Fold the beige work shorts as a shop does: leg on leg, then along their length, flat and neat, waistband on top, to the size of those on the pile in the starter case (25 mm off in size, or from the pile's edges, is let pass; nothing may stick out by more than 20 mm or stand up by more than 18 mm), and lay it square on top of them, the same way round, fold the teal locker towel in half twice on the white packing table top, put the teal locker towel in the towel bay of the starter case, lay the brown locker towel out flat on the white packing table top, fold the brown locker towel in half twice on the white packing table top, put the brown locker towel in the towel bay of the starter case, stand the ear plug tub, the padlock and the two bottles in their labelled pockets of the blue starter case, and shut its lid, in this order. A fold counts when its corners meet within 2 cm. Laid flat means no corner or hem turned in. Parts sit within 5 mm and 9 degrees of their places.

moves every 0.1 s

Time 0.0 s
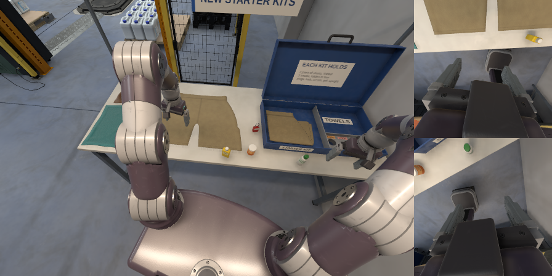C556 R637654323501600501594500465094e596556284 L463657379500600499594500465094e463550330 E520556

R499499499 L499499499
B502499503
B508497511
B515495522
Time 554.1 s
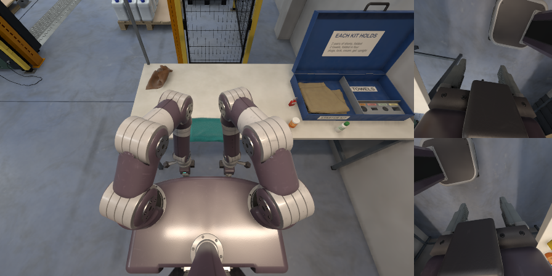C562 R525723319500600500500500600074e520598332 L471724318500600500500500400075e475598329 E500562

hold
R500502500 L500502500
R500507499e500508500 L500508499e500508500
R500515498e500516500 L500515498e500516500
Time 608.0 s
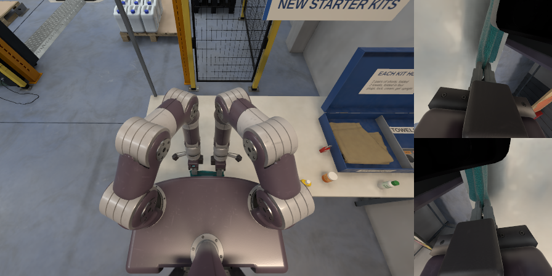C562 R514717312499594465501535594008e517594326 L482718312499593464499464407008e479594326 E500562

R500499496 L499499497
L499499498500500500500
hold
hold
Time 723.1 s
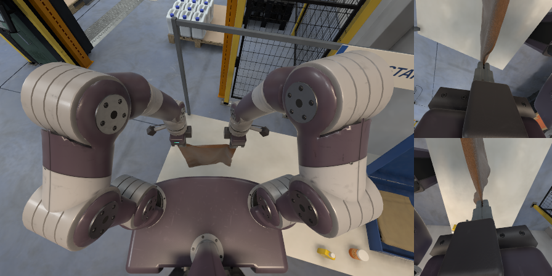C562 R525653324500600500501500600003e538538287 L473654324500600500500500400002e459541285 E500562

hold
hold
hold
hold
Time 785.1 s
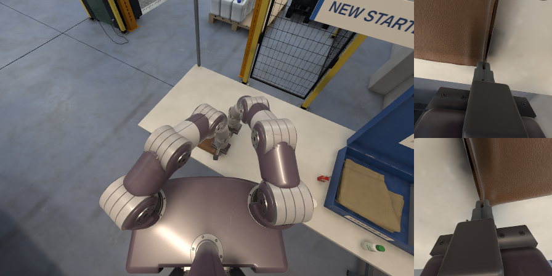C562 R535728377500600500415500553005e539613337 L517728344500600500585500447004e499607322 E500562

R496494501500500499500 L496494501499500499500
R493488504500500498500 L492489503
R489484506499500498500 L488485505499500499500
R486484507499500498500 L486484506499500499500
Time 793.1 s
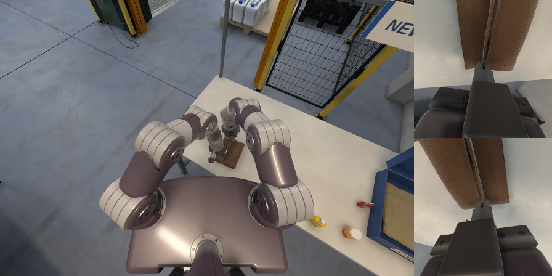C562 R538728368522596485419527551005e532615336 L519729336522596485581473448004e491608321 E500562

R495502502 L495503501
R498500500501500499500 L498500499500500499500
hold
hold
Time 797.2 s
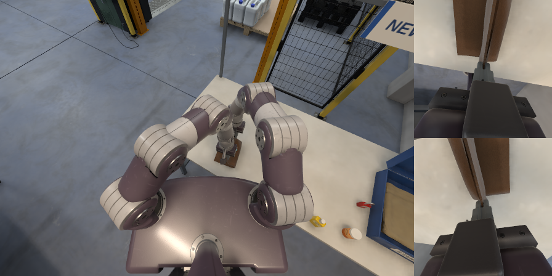C562 R540712367512599495410513541005e537595334 L526713332513599494590486459004e500591316 E500562

R500499499
hold
L499499499
R497501501500499499500 L497501500499500499500
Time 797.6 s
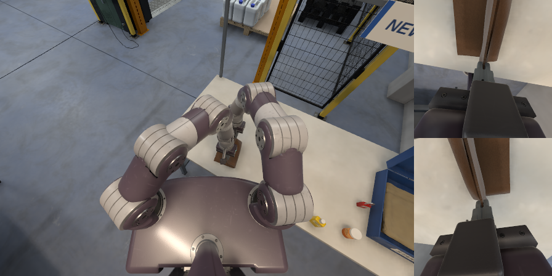C562 R540712367512599495410513541005e537595335 L526713333513599494590486459004e500591316 E500562

R494503502 L494503501
R492504503500500499500 L492505502500499499500
R492505504500500498500 L492506503500499498500
R491507503500499498500 L491507503
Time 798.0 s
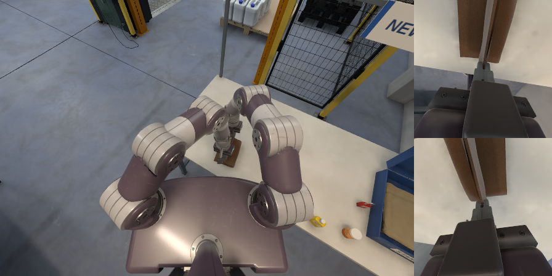C562 R537715368515599494410516540005e534598335 L523716334515599494590484460004e498593318 E500562

R491508503500499498500 L491508503499499499500
R491509504500499498500 L490509503499499498500
R491510504499499498500 L491510503499500497500
R491510503499500498500 L491511503499500497500
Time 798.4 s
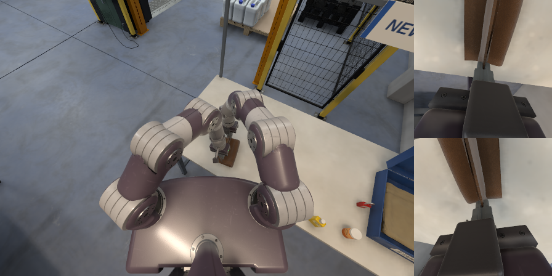C562 R533719370517598492410519539005e531605336 L519720336518598492590481461004e494598320 E500562

R491511503500500497500 L491511502499500497500
R492511503500500497500 L492511502
R494511502500500498500 L493510501499499498500
R495510501500499499500 L495510501499499498500
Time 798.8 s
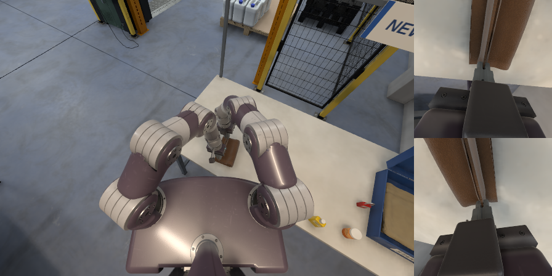C562 R530725371521597491411523539004e528612336 L516725337521597491589477462004e490603321 E500562

R496509501500499499500 L496510500
R497508501500500499500 L497508500500500499500
R498507500500500499500 L497506500
L498503499
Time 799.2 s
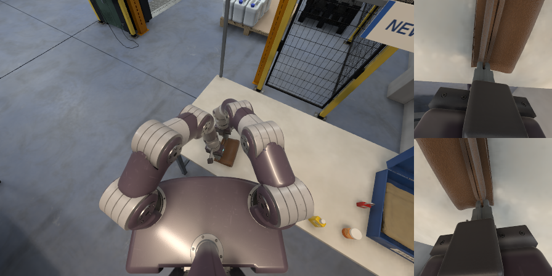C562 R529728372522597490411524538005e527617336 L515729337522597490589476462004e489608322 E500562

hold
hold
R501497499 L501497498
R502494499501500500500 L502494498
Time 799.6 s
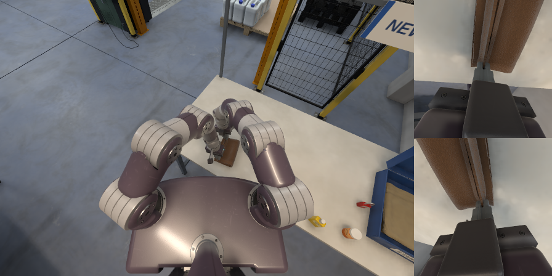C562 R529727372522597491411524539004e527617336 L515728337522597491589476462004e489607322 E500562

R503492498501500501500 L502492498500500501500
R503491498 L502491497
R503491497500500501500 L503491497500500501500
R504490497501500501500 L504490497500500502500
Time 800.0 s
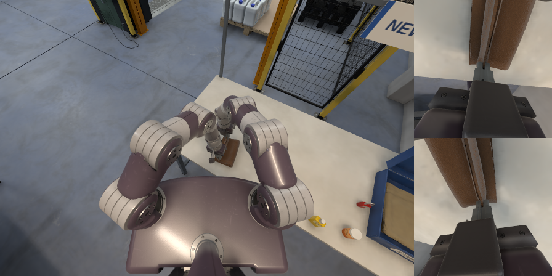C562 R530724371520598492411522539004e528612336 L517725337520597491590478461004e490604321 E500562

R505489498501500502500 L505490496501500502500
R506489497 L505489496
R506488496500500501500 L506489496500500501500
R506488496501500501500 L506489495500500502500
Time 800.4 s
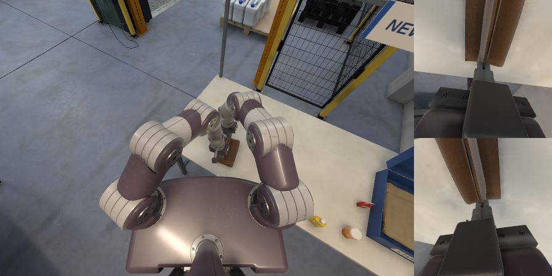C562 R533719370518598493410519539004e530606336 L519720336518598492590480461004e493599320 E500562

R507488496501500502500 L507488495500500502500
R508488496501500502500 L508488495501500502500
R509488496501500502500 L509489495501500502500
R509489495 L510489495500500502500
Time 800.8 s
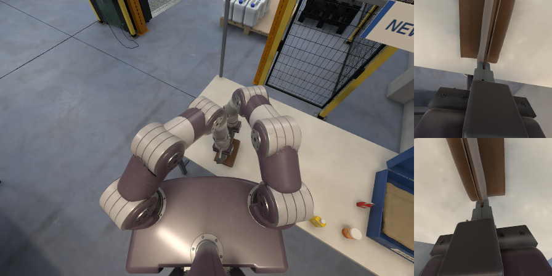C562 R537714369515599494409516539004e533599335 L523715334515599493590484461004e497594318 E500562

R510489495501500502500 L509489494500500502500
R510488495501500503500 L509489494501500503500
R510489494501500503500 L510489494501500503500
R511490494501500502500 L511490493501500503500
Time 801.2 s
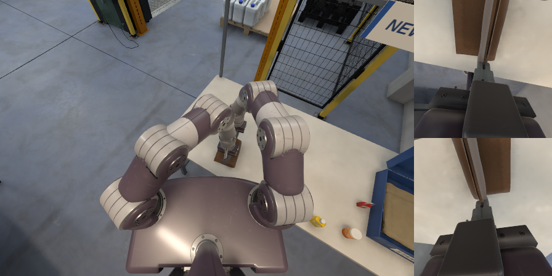C562 R541710366511599496409512540004e538593334 L528711332511599495591488461004e501590316 E500562

R511491495501500502500 L511491494501500503500
R511492494501500503500 L511493494501500503500
R512493494501500503500 L512494493501500503500
R513495493501500503500 L513495493501500503500
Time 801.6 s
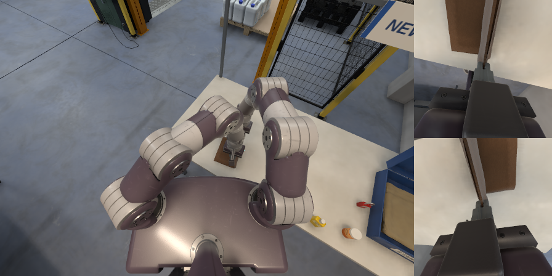C562 R547707364507600497409507540004e543589333 L533708330507600497591493460004e506587312 E500562

R508499495 L508499495
R502503498 L501503497
R497507501 L497507500500500499500
R494510503500500498500 L494510502500500498500
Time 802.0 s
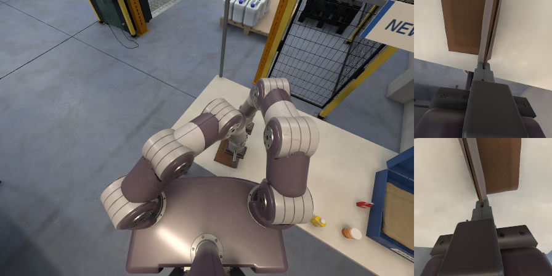C562 R548710364506600497409507540004e545590333 L534710329506600497591493460004e508589312 E500562

R493509502 L492510502500500498500
R493507502500500498500 L492507502499500498500
R492505502500500498500 L492505501499500498500
R492504502500500498500 L492504501499500498500
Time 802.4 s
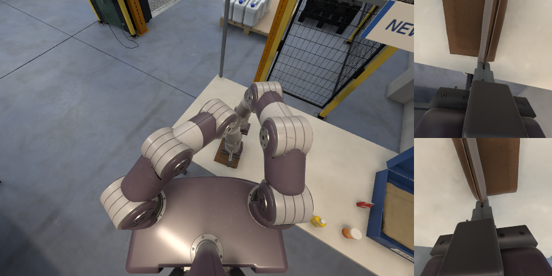C562 R545713365509599496409510540004e541594334 L531714330510599495591489460004e505592314 E500562

R493503502500499498500 L493504502500500498500
R494502502 L493503501
R496501501500500499500 L495501500500500499500
hold
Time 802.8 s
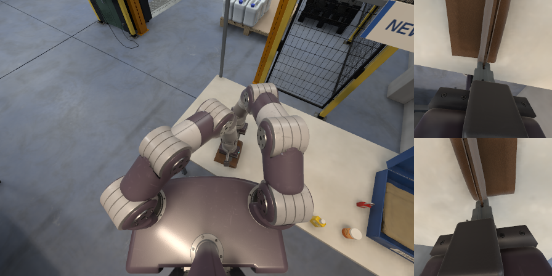C562 R543714366511599495409512539004e539596335 L529715331512599495591488460004e503593315 E500562

hold
hold
hold
R497500500 L497501500499500500500
R495502501500500499500 L495502501499500499500
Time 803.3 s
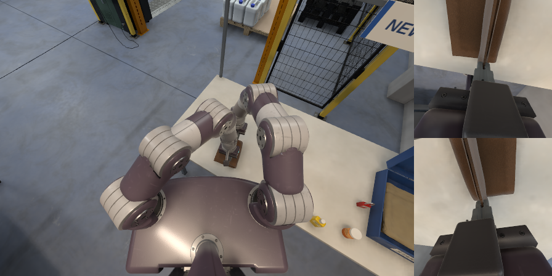C562 R542715366511599496409512539004e539596335 L528716332512599494591487460004e503594315 E500562

R494504502499500498500 L494504501
R494505502499500498500 L493505501499500498500
R494505502500500498490 L492506502
R493506502500500498500 L491506502499500498500
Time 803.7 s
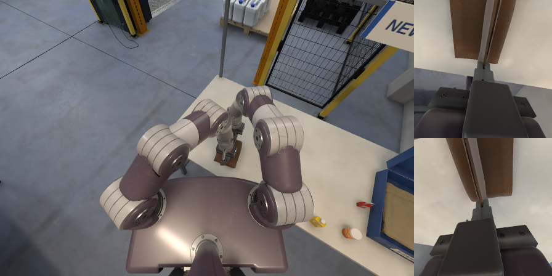C562 R540717367514599494409516539004e536600335 L526718333514599493591484460004e500596317 E500562

R492507502500500497500 L491507502499500497500
R492507502500500497500 L491507503499499497500
R492508502499500497500 L491508503499500497500
R492509502499500498500 L491509502
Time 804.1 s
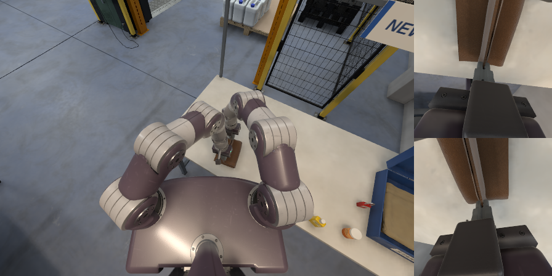C562 R537721369518598492410520539004e533605336 L522722334518598492590480461003e496600319 E500562

R493509502499499498500 L492509502499500498500
R493508502500499498500 L492508502499499497500
R493507503500500498500 L492508502
R493507502500500498500 L492508502500500498500
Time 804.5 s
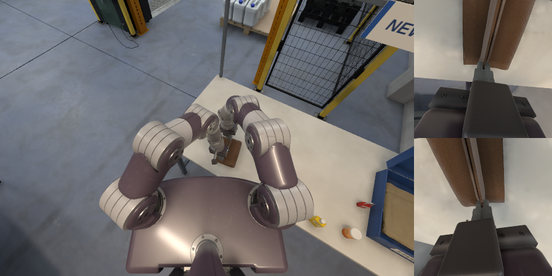C562 R534725370521597491411523539004e530611336 L519726336521597491589477462003e492604320 E500562

R493507502500500498500 L492507502499500498500
R494506502500500498500 L493506502499500498500
R496505502500500498500 L495505501
R497503501 L496504500500500499500
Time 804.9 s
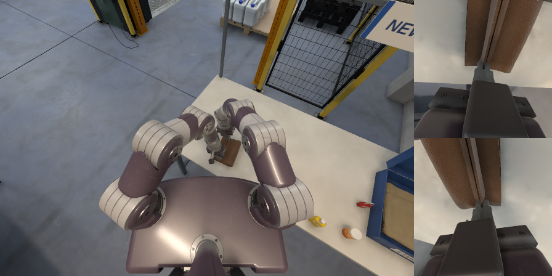C562 R532728371524597490412526539004e528616336 L517729337524597490589474462003e489608321 E500562

R498502500
L498500499
hold
hold
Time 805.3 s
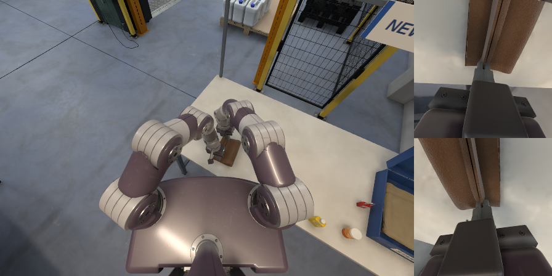C562 R531728371524597490411526539004e527617336 L516729337524597490589474462003e488609321 E500562

R500498499500500500500 L501498499
R501497499 L502496498500501501500
R503497499500501501500 L502494498
R503496498501501501500 L502493499501502501500
